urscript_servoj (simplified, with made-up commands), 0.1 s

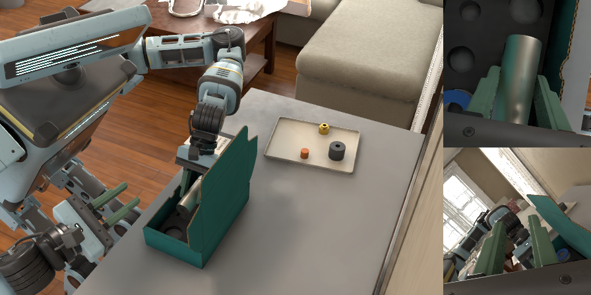R joints 76 69 -20 113 -28 44 -28, 504 -239 309, 29 95 9, 85 -22 -48, 26. L joints 132 34 -97 112 -79 56 -15, 474 17 56, 0 -49 -87, -100 1 0, 38. Torso joints 263. Base. Camera 957 -694 949, -37 67 -65, 88 47 -2
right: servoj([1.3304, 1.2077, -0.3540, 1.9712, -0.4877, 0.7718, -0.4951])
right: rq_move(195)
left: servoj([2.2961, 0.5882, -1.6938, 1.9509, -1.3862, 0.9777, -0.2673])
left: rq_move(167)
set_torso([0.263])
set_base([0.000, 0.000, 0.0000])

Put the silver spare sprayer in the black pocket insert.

left: servoj([2.2922, 0.5892, -1.6971, 1.9514, -1.3932, 0.9734, -0.2631])
left: rq_move(183)
